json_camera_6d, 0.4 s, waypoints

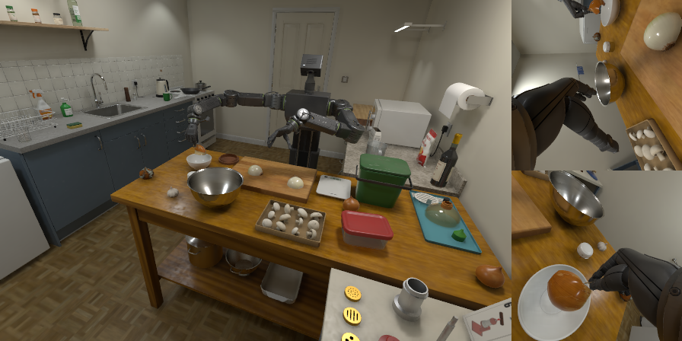R -356 -151 1437, -3 89 46, -8 45 -89, 0, tips 10 36 105, 16 42 105, 5 38 53, -9 36 47, -18 35 43. L 117 -118 1229, -12 94 -32, 99 11 -5, 81, tips 12 12 102, 18 -88 105, 4 -92 104, -11 -92 101, -23 -86 87. Base. Camera 693, 3 -89 -46
{"right": {"position": [-0.356, -0.151, 1.437], "rotation": [0.996, 0.065, -0.061, -0.083, 0.453, -0.888], "gripper": 0.000, "thumb": [0.010, 0.036, 0.105], "index": [0.016, 0.042, 0.105], "middle": [0.005, 0.038, 0.053], "ring": [-0.009, 0.036, 0.047], "little": [-0.018, 0.035, 0.043]}, "left": {"position": [0.117, -0.118, 1.229], "rotation": [0.012, 0.325, 0.946, 0.993, 0.109, -0.050], "gripper": 0.081, "thumb": [0.012, 0.012, 0.102], "index": [0.018, -0.088, 0.105], "middle": [0.004, -0.092, 0.104], "ring": [-0.011, -0.092, 0.101], "little": [-0.023, -0.086, 0.087]}, "base": [0.000, 0.000, 0.000]}

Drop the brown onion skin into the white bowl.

{"right": {"position": [-0.368, -0.110, 1.462], "rotation": [0.994, 0.077, -0.072, -0.099, 0.453, -0.886], "gripper": 0.000, "thumb": [0.014, 0.052, 0.100], "index": [0.016, 0.027, 0.100], "middle": [0.006, 0.038, 0.053], "ring": [-0.009, 0.036, 0.046], "little": [-0.018, 0.034, 0.044]}, "left": {"position": [0.225, -0.123, 1.147], "rotation": [-0.130, 0.234, 0.963, 0.991, 0.008, 0.132], "gripper": 0.081, "thumb": [0.012, 0.013, 0.102], "index": [0.018, -0.092, 0.103], "middle": [0.004, -0.092, 0.104], "ring": [-0.011, -0.092, 0.101], "little": [-0.023, -0.088, 0.085]}, "base": [0.000, 0.000, 0.000]}
